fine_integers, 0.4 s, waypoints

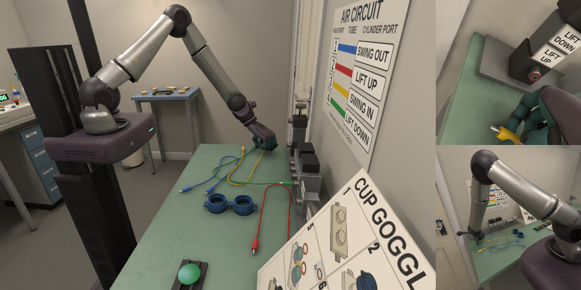R 558 260 8, 1 2 -100, 95 -31 1, 0, tips 18 35 105, 19 57 107, 7 44 69, -10 40 61, -21 40 55. Base. Camera 585 -603 454, -23 87 -43, 97 22 -7
55784,26027,764,-25362,-18409,-359,0,1754,3544,10513,1945,5689,10704,659,4365,6882,-965,3994,6123,-2059,3951,5550,0,0,0

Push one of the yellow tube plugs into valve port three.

55965,18987,6828,-29247,-12835,-824,54,1921,4834,9787,2142,4453,9980,663,4366,6452,-964,4037,5785,-2080,3994,5320,2,3,0
